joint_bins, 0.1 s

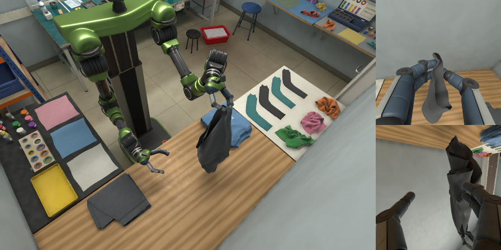R joints 8 -10 116 17 -24 -113, 605 -183 1067, 77 62 -18, -63 78 0, 94, tips 0 -56 146, 12 55 147, -12 55 147. L joints -5 55 111 46 -98 95, 717 74 1474, 90 -17 -40, -19 -98 0, 0, tips 0 3 141, 12 -9 145, -12 -9 145. Torso joints 687. Base. Camera 982 -423 2160, -37 39 -84, 65 76 7

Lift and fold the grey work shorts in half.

128 128 128 128 128 128 190 128 128 128 128 128 128 128 128 128 128 128 128 128 128 128 0 128 128 128 128 128 128 128 128 128 128 128 128 128
